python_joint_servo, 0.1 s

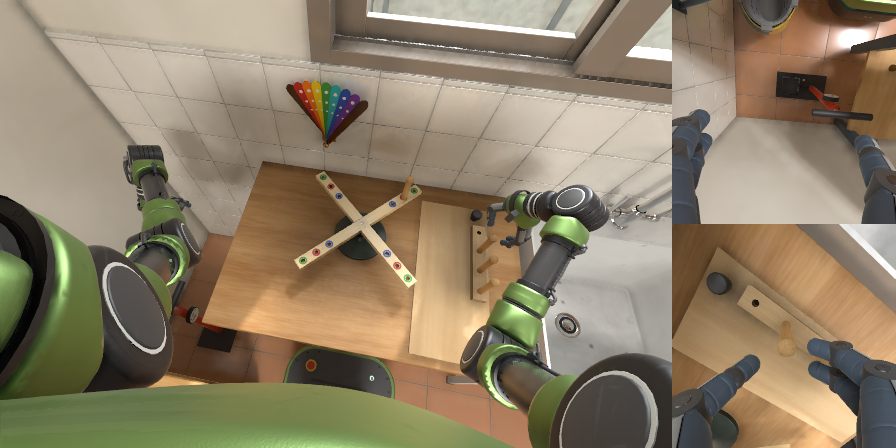R joints 24 12 98 36 -91 121, 545 -356 162, 0 1 -100, -75 -66 -1, 43, tips 0 -31 145, 12 29 147, -12 29 146. L joints 41 33 50 -27 -113 -45, 442 593 63, 0 0 -100, -100 0 0, 126, tips 0 75 145, 12 -74 147, -12 -74 147. Torso joints 741. Camera 97 13 908, 46 9 -88, 19 -98 0
right.servo_j([0.424, 0.205, 1.718, 0.632, -1.580, 2.120])
right.gripper.move(0.043)
right.move_thumb(0.000, -0.031, 0.145)
right.move_index(0.012, 0.029, 0.147)
right.move_middle(-0.012, 0.029, 0.146)
left.servo_j([0.712, 0.571, 0.875, -0.472, -1.968, -0.780])
left.gripper.move(0.126)
left.move_thumb(0.000, 0.075, 0.145)
left.move_index(0.012, -0.074, 0.147)
left.move_middle(-0.012, -0.074, 0.147)
torso.move(0.741)

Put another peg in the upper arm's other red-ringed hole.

right.servo_j([0.423, 0.201, 1.708, 0.630, -1.568, 2.112])
right.gripper.move(0.042)
right.move_thumb(0.000, -0.029, 0.145)
right.move_index(0.012, 0.027, 0.146)
right.move_middle(-0.012, 0.028, 0.146)
left.servo_j([0.712, 0.570, 0.876, -0.472, -1.969, -0.780])
